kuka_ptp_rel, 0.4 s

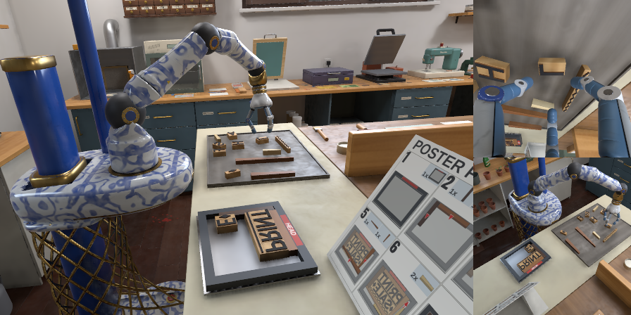R joints -27 51 21 71 -32 71 70, 525 302 74, 7 -25 -96, 97 -22 13, 69, tips 0 -43 147, 36 21 147, -37 21 147. Torso joints 572. Base. Camera 298 -879 452, 8 92 -39, 99 -11 -4

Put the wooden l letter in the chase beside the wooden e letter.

PTP_REL {A1 -0.44, A2 0.76, A3 -0.25, A4 0.12, A5 -0.16, A6 -0.78, A7 0.57}
GRIP(69.1)
